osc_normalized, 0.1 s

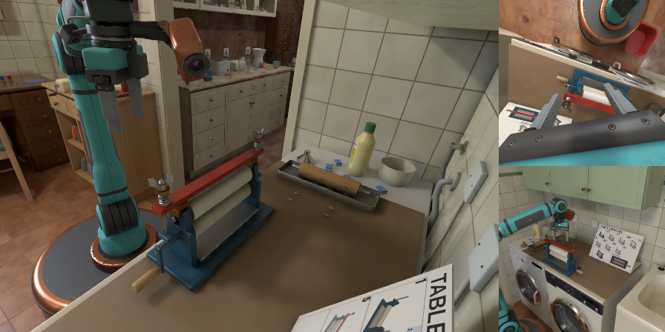R 364 -327 336, 0 0 -100, -6 100 0, 80. Base. Camera 626 -764 510, -6 87 -49, 99 10 7

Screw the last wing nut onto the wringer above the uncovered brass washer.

[-0.006, 0.011, 0.002, 0.000, 0.000, 0.000, -0.45, 0.000, 0.000, 0.000]
